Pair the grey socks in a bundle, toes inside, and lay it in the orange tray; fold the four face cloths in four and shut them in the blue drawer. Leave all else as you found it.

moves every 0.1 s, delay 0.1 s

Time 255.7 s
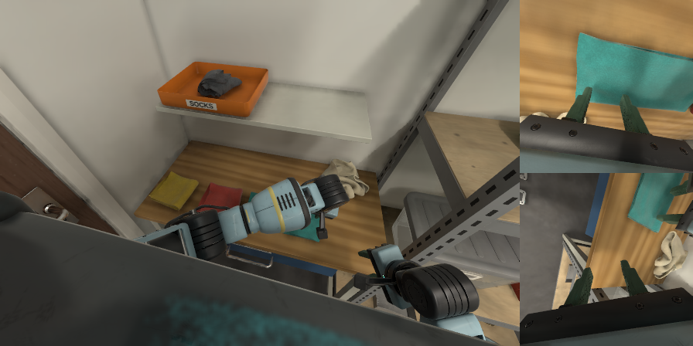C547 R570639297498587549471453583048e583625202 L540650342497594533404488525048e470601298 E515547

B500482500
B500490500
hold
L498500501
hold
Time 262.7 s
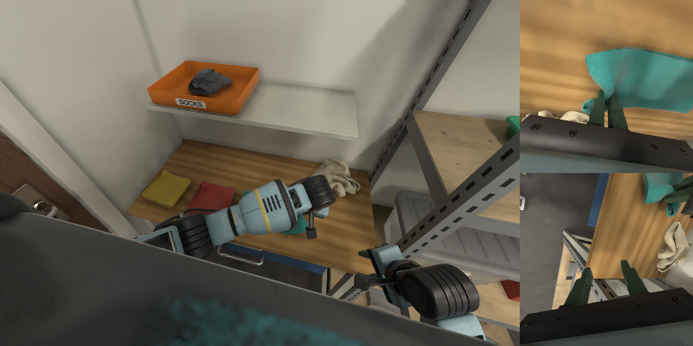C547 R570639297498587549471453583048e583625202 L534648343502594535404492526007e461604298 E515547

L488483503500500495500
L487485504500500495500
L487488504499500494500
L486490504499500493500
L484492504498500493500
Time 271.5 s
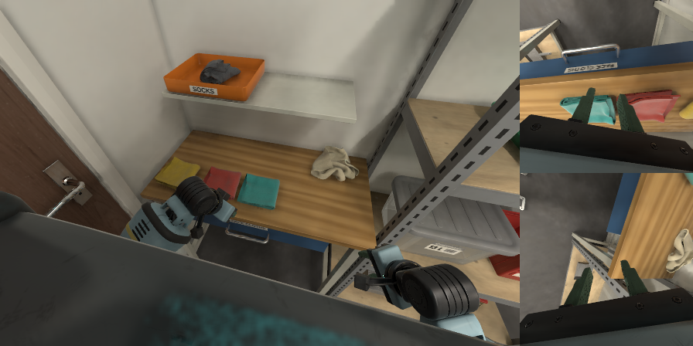C547 R570639297498587549471453583048e583625202 L475647340520589540422490562038e408618267 E515547

L499509488505516504500
L500510490505516504500
L501510493507515504500
L501510494509514505500
L501510495510513505500
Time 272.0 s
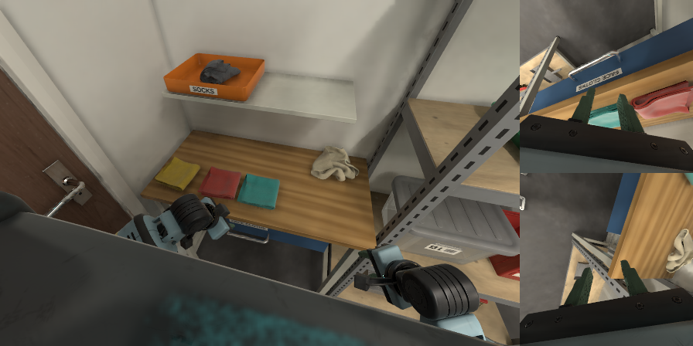C547 R570639297498587549471453583048e583625202 L475652334525587543445476580038e400615264 E515547

L502511496511513505500
L502513496511512505500
L502514496511512505500
L502514496512512505500
L502514497512512504500
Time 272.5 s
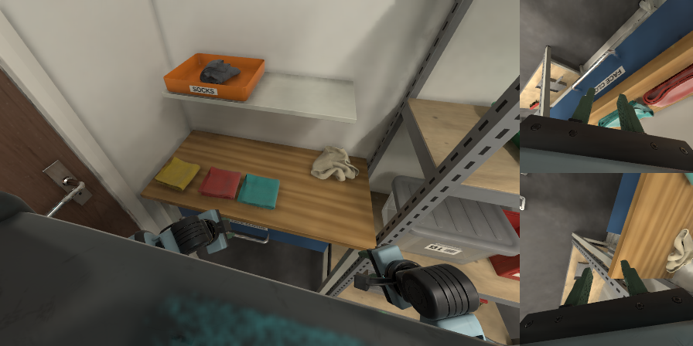C547 R570639297498587549471453583048e583625202 L476659332529579554469454583038e395613260 E515547

L503515497511512505500
L503516497511513505500
L504517498511512505500
L504518497511512505500
L504519497511512505500
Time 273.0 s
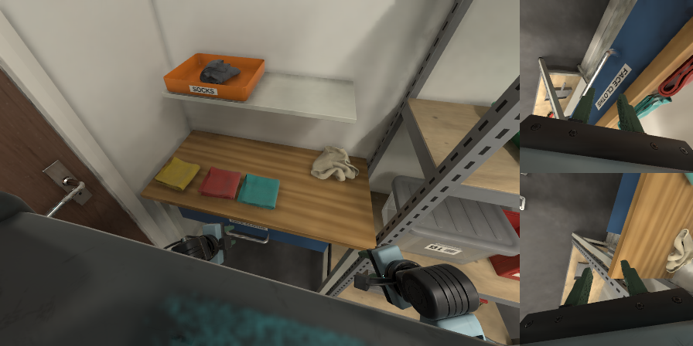C547 R570639297498587549471453583048e583625202 L478668331536569563493435576038e394613257 E515547

L504519498511512505500
L504517498510511504500
L504514498508509503500
L503511499506507502500
L501507500504504502500
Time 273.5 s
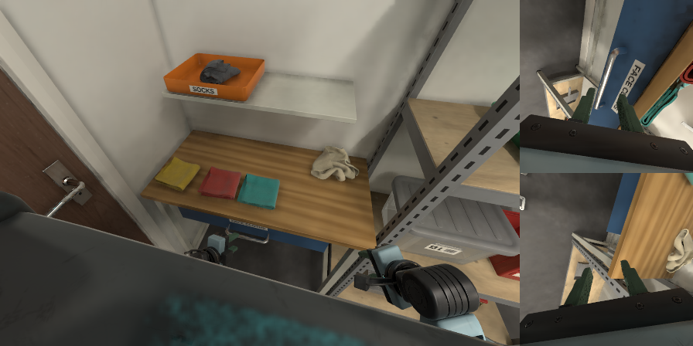C547 R570639297498587549471453583048e583625202 L480677330544561566513423562038e396615254 E515547

L500503500502502501500
hold
hold
L501502502
L503504504
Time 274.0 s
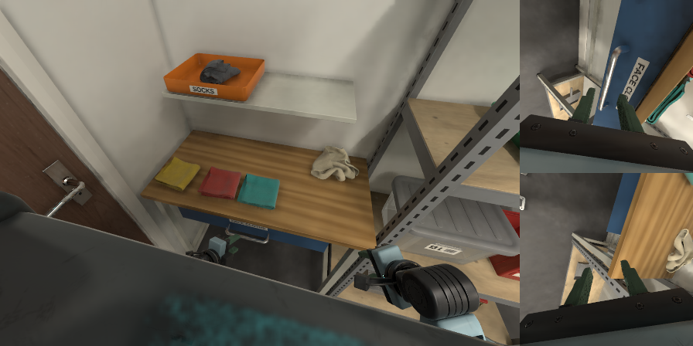C547 R570639297498587549471453583048e583625202 L480679330545560567516421560038e397615254 E515547

L505506507
L506507509
L507509511
L508510511
L508510512
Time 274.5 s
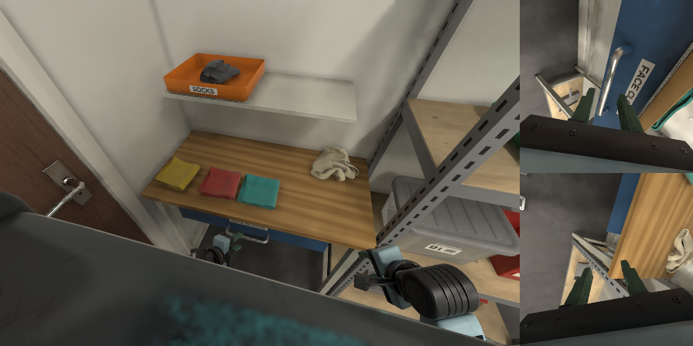C547 R570639297498587549471453583048e583625202 L483683334545559567516421560038e402618257 E515547

L508510511
L507509510
L505507508
L504505506
L503504504
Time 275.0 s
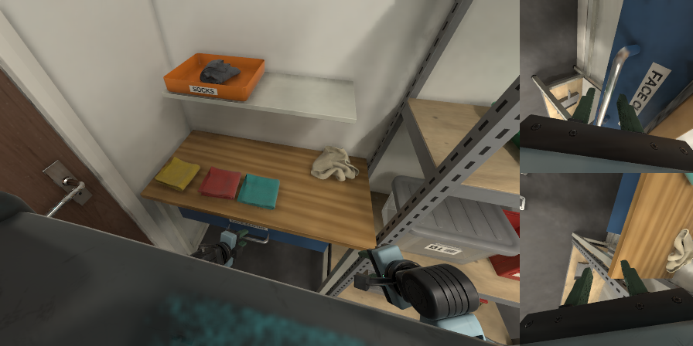C547 R570639297498587549471453583048e583625202 L486688340545559567516421560038e409620261 E515547

hold
hold
hold
L500500500500500500494
hold
hold
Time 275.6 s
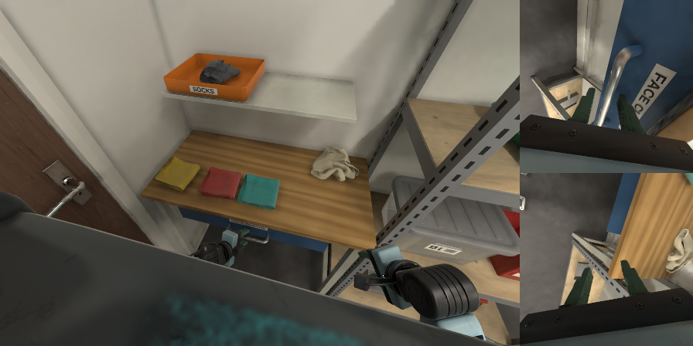C547 R570639297498587549471453583048e583625202 L487689341545560567516421560032e409620261 E515547

L500500500500500500494
hold
L500500500500500500494
hold
L500500500500500500494
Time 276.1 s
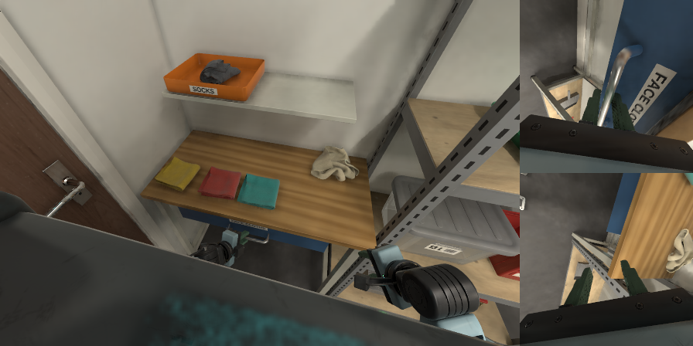C547 R570639297498587549471453583048e583625202 L487689340545560567516421560020e409620261 E515547

hold
L499500500500500500495
hold
hold
hold
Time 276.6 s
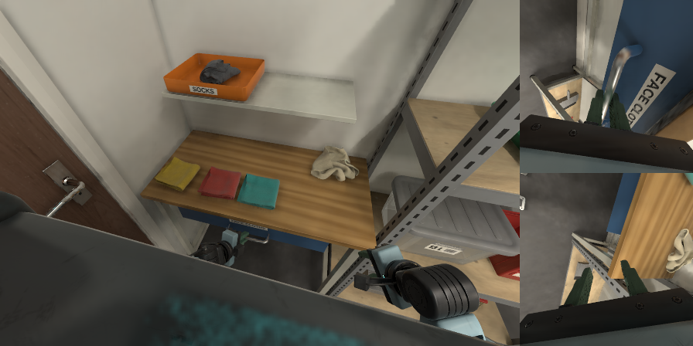C547 R570639297498587549471453583048e583625202 L487688341545559567515421560012e409620261 E515547

L499500499500500501496
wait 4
L499500496
L497500492
L496501487
L495501483499500501500
L494501479
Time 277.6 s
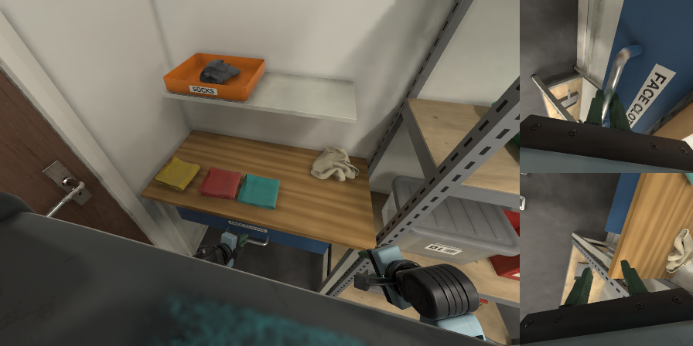C547 R570639297498587549471453583048e583625202 L486688337545559567515421560012e407621257 E515547

L494501478498500501500
L494501478497501502500
L493501477496501502500
L493501477495500502500
L493501477495500503500
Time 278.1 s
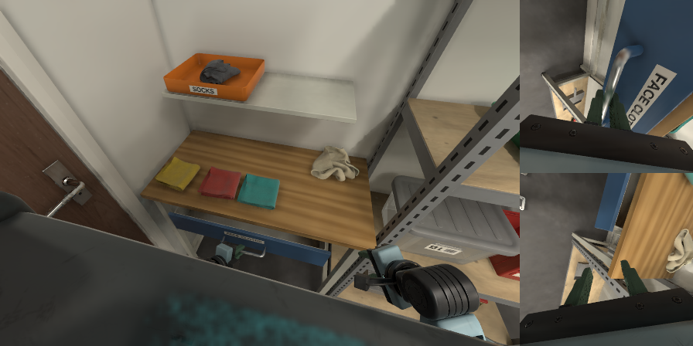C547 R570639297498587549471453583048e583625202 L483688325545563564516424563012e401619251 E515547

L493501478496501503500
L493501478496501502500
L493502478495500502500
L493502477495500503500
L493502477495501503500
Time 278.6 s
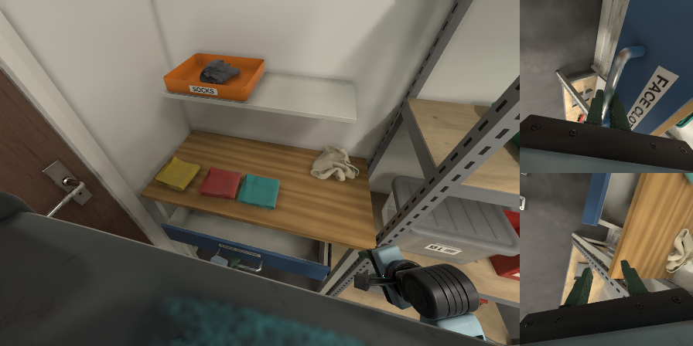C547 R570639297498587549471453583048e583625202 L480689313543569558517430570012e396616247 E515547

L493502477495501503500
L493502477495500503500
L493502477494500503500
L493502477494501503500
L493502477495501503500
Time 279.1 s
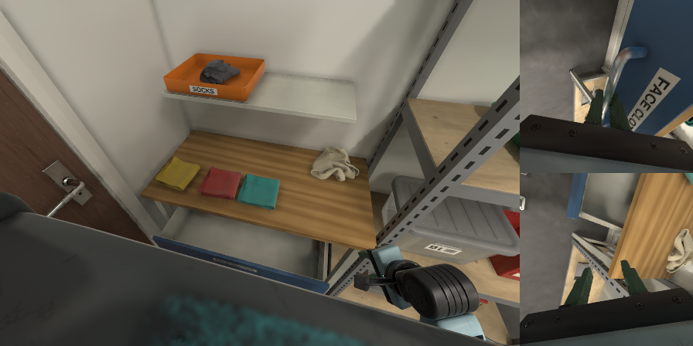C547 R570639297498587549471453583048e583625202 L477689301541575552519438576012e391613243 E515547

L493502477495501503500
L493502477495501503500
L494502480495501503500
L495502483496501502500
L496502487497501502500
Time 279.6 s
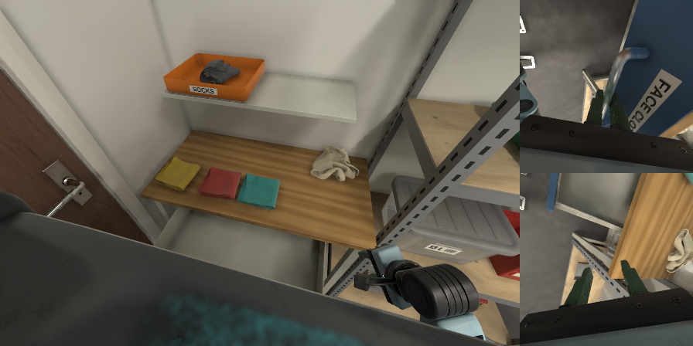C547 R570639297498587549471453583048e583625202 L474689290540580545521445581012e388610240 E515547

L497502491
L498502495
hold
hold
hold
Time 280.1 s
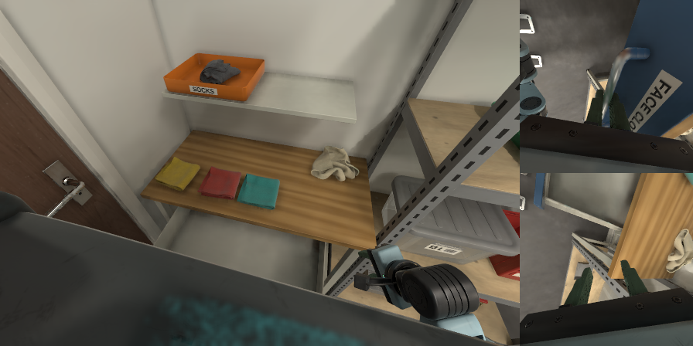C547 R570639297498587549471453583048e583625202 L473689286539581543521446582012e387609239 E515547

L499502499499500502524
hold
hold
L501500502500501500500
hold
L500500500
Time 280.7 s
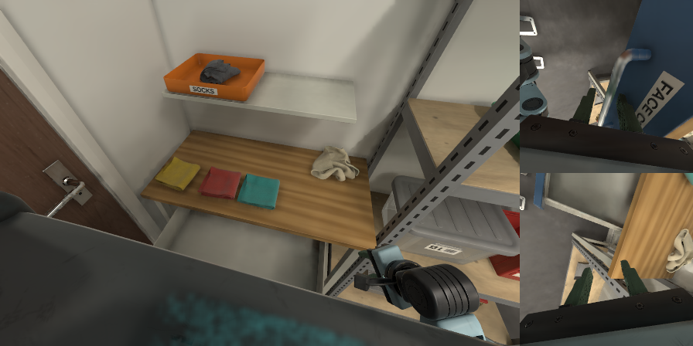C547 R570639297498587549471453583048e583625202 L473689286538582543522447582036e387609240 E515547

hold
hold
hold
L497495497
L494490493
L491483490
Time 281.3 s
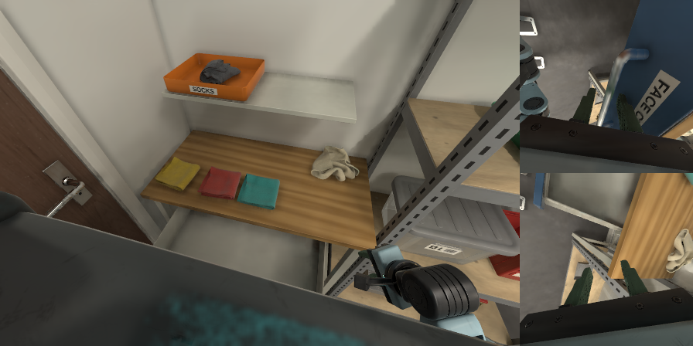C547 R570639297498587549471453583048e583625202 L471687285539582542522447582036e385608239 E515547

L491477491500499500500
L495473496497496500500
L500470503494492501500
L504468511493490501500
L507468515492489500500
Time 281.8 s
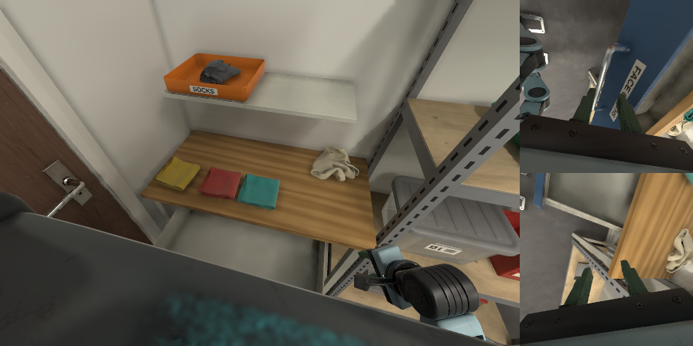C547 R570639297498587549471453583048e583625202 L470672285534585540514453587036e381604240 E515547

L509470518491489500500
L509472521492489501500
L510476522493488500500
L510479522493486500500
L511481524494485500500
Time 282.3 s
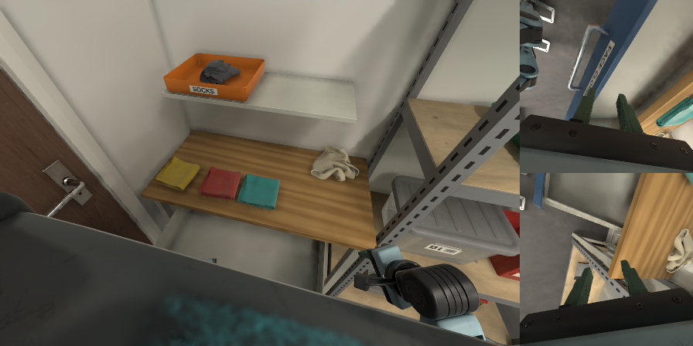C547 R570639297498587549471453583048e583625202 L475657296525591534492467594036e390612248 E515547

L512482526494485500500
L513485528494485500500
L513486529495485500500
L512489527496486500500
L511492524496488501500
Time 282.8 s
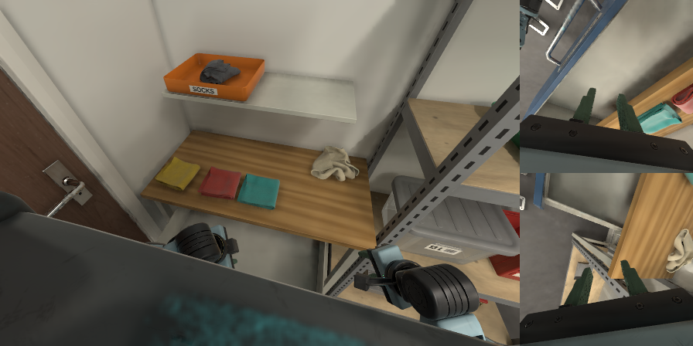C547 R570639297498587549471453583048e583625202 L482649311516594530466477591036e409621258 E515547

L508495518497492500500
L506497512498495500500
hold
L501499502500499500500
hold
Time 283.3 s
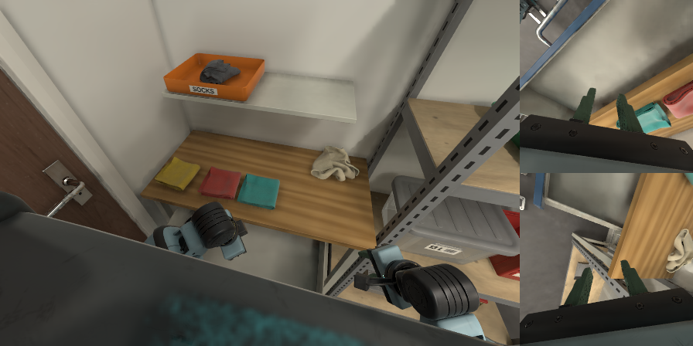C547 R570639297498587549471453583048e583625202 L485647316513595528457480588036e416623263 E515547

L500500500
hold
L500501501
L501502505500498500500
L503503510500496500500e505499508
L506504514499494500500e508499511
L507506518499492500500e512499513
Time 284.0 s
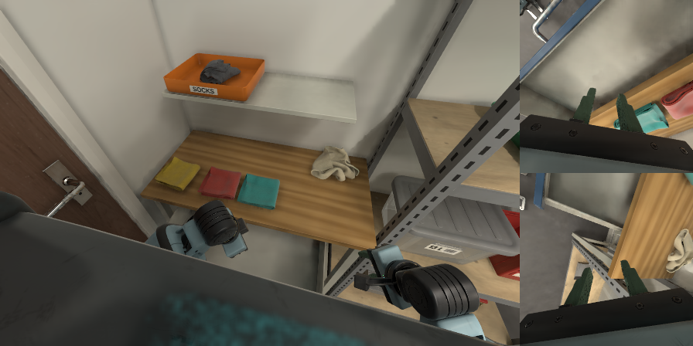C547 R570639297498587549471453583048e583625202 L485648320512595528454480586036e419622266 E515547

L509507522499491500500e516499515
L510508525498489500500e519499517
L511506529498488500500e522497520
L512506531499487500500e523495522
L514505532499486500500e525493523
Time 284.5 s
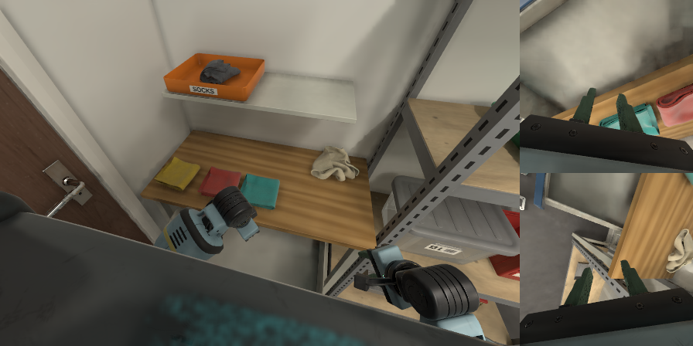C547 R570639297498587549471453583048e583625202 L491652333506596527437482576036e429621276 E515547

L515504532498485500500e527491524
L516501532499485500500e528488524
L516500531499485501500e528487524
L516498530499485501500e529485524
L516497528499486501500e528483522
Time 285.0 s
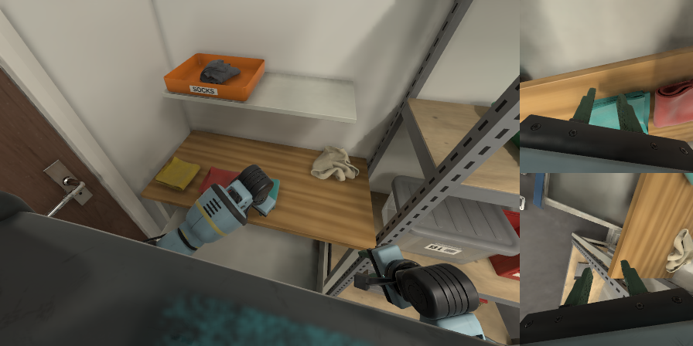C547 R570639297498587548471453583048e583625202 L499654351497597525418484555036e445614290 E515547

L516493526500487501500e526481520
L514493522500487501500e525481518
L513493519500488501500e523481516
L512491517501489501500e521481514
L510491515501490501500e518483512
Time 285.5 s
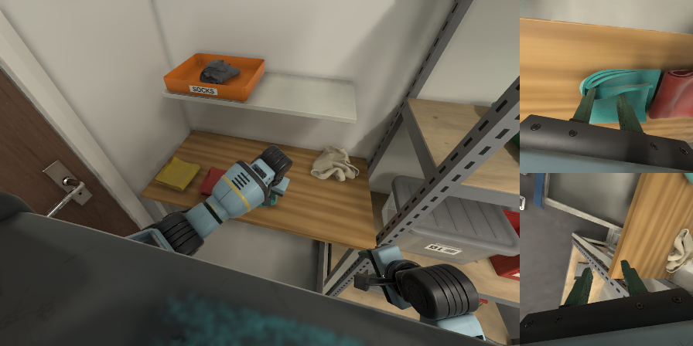C547 R570639297498587549471453583048e583625202 L507650364489597522407482533036e459603300 E515547

L508492512501492501500e516485510
L506493509500493501500
L505494507500495501500
L504496504500497501500
L502497503501498500500
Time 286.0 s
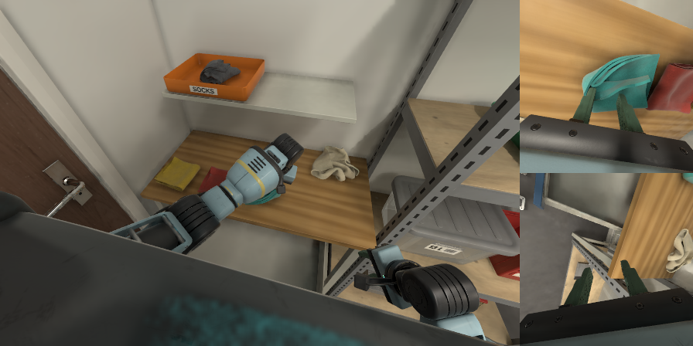C547 R570639297498587549471453583048e583625202 L511647369484597521404480521036e466596304 E515547

L500499501501499500500
hold
L500500500
hold
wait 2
L499500499
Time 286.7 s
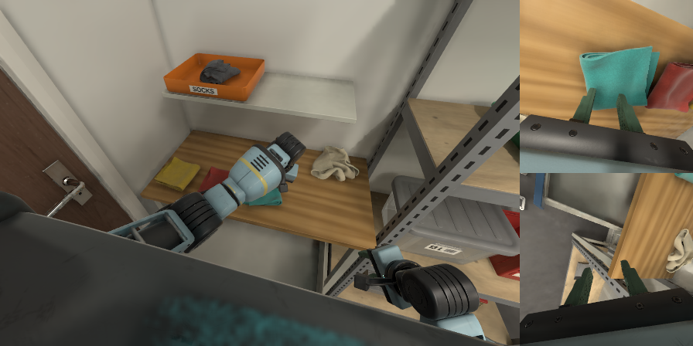C547 R570639297498587549471453583048e583625202 L511646370483596521404479519036e466596304 E515547

L497500498 B502498500
L494501497 B505496500
L493501496 B507494500
L491500496 B508492500
L489500494 B509490500
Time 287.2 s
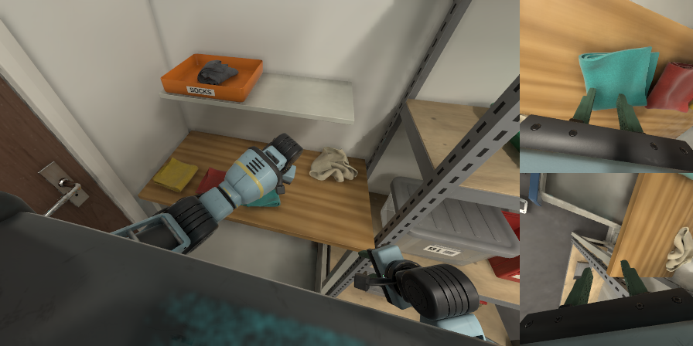C547 R570639297498587549471453583048e583625202 L508646368483596521404479519036e462599302 E515547

L489500493 B509490500
L490501494 B509491500
L491501495 B508493500
L492500496 B506494500
L495500497 B504496500
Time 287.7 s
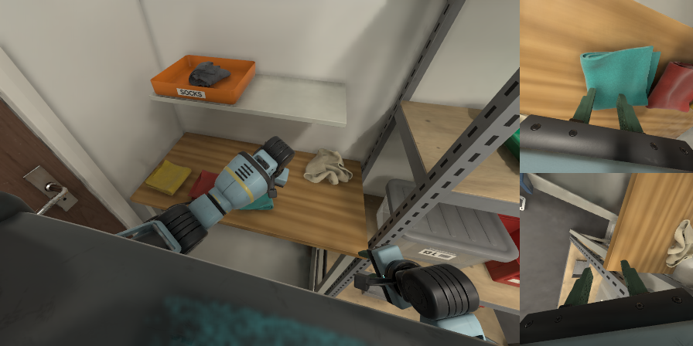C547 R570639297498587548471453583048e583625202 L502646364483596521404479519036e457604300 E515547

L498500498
hold
hold
hold
hold
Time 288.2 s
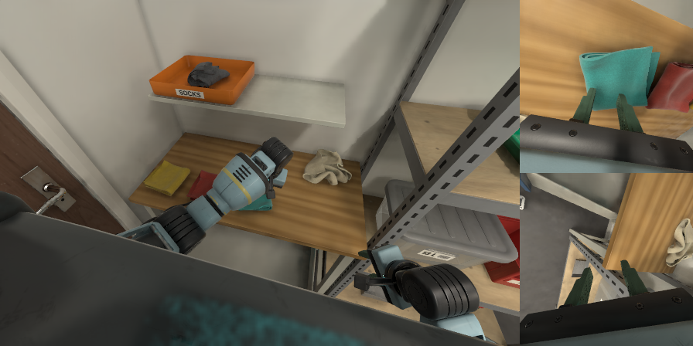C547 R570639297498587549471453583048e583625202 L502646364483596521404479519036e457604300 E515547

hold
L501501501500498500517
L501502501501496500500
L503503502501494500500
L504504503501492500500
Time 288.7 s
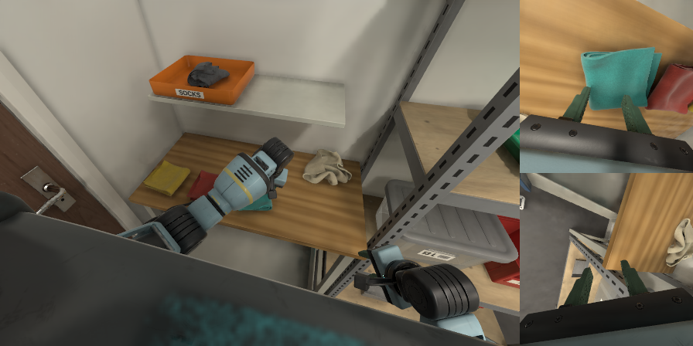C547 R570639297498587549471453583048e583625202 L503647365482596521403479513053e458603300 E515547

L505504505502490500500
L504505505502490500500
L504504504502491499500
L503503503502492499500
L503503502501494500500
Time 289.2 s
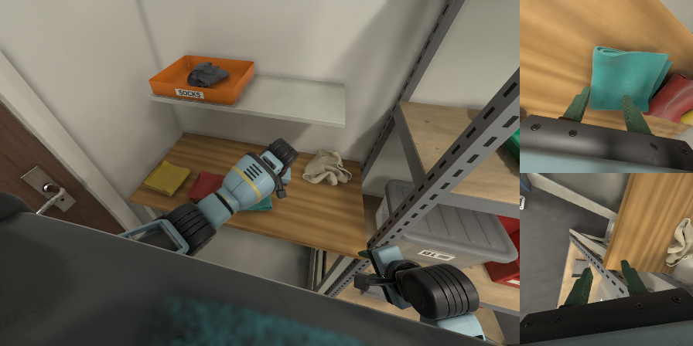C547 R570639297498587549471453583048e583625202 L505650367479596521402479495053e463601300 E515547

L502502502501496500500
hold
hold
hold
L500502500
L500505500
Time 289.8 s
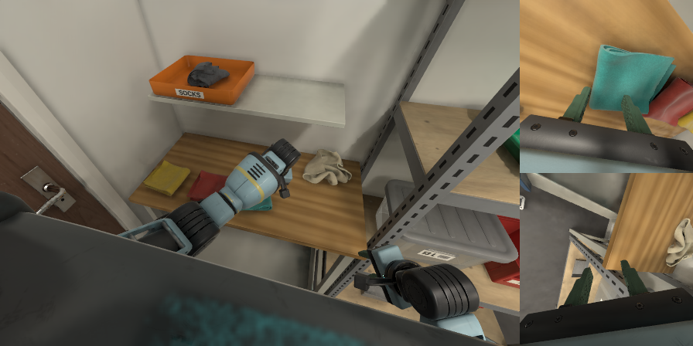C547 R570639297498587549471453583048e583625202 L505650368478595521402479492053e465600301 E515547

L500507500
L500509500
L500511500
L500512499
L501510500
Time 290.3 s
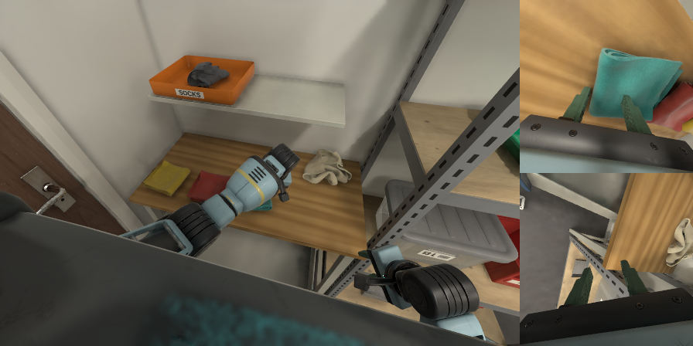C547 R570639297498587549471453583048e583625202 L505656367478595521403479492053e465601300 E515547

L500508500
L500506501
L500505500
hold
L500501500
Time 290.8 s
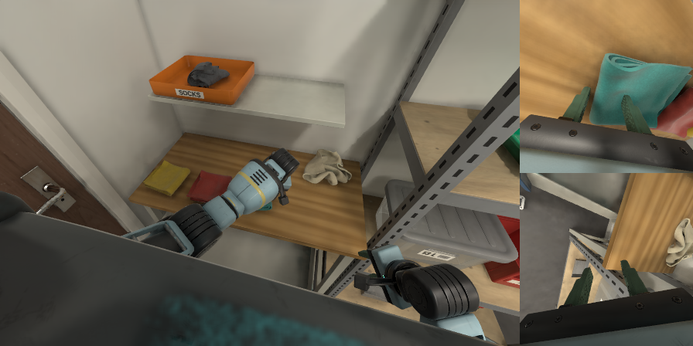C547 R570639297498587549471453583048e583625202 L506659367478595521403479492053e466601299 E515547

hold
hold
L500502500
L500503500
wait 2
L499503500500500501497
L498503500
L498503500499500501497
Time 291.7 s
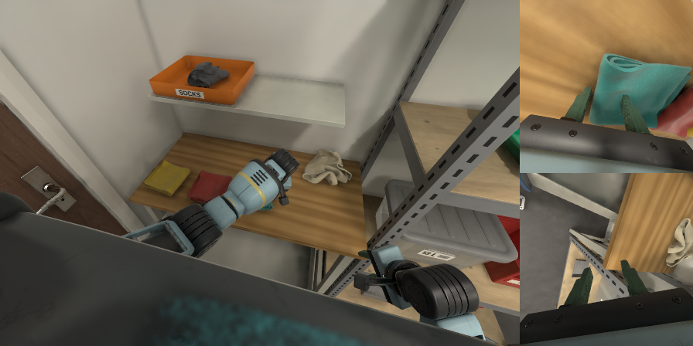C547 R570639297498587549471453583048e583625202 L505659367478595521403479492050e466601299 E515547

L497503500
L497502500500500501497
L496502500
L497502500500499501497
L497502500
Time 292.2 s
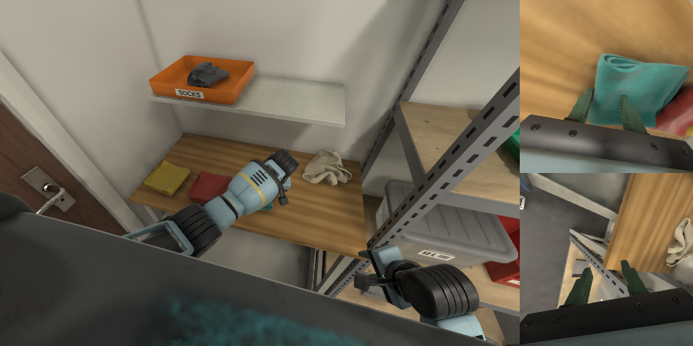C547 R570639297498587549471453583048e583625202 L505659367477595521403478492041e466601299 E515547

L497502500500500501497
hold
L497502500499500501497
hold
L497502500500500500497
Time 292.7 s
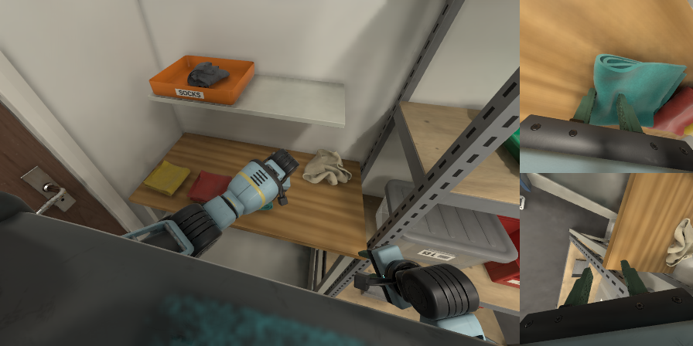C547 R570639297498587549471453583048e583625202 L504659367475595520403476492035e466601300 E515547

hold
L498502500500500501497
L497502500
L498502500500500500497
L497502500
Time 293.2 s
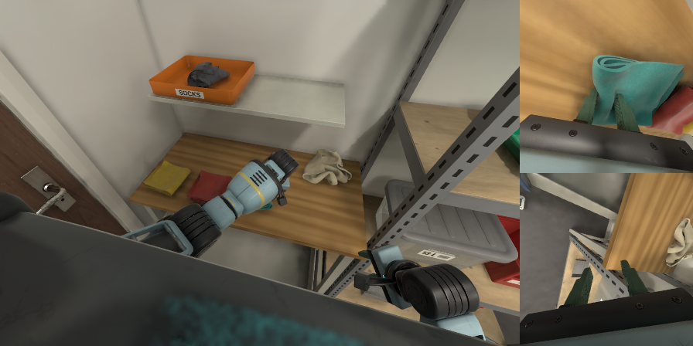C547 R570639297498587549471453583048e583625202 L503659367475594521403476492027e465601300 E515547

L498502500500500501497
L497502500
L498502500499500500497
L498503500499499500500
L498502500500499501497
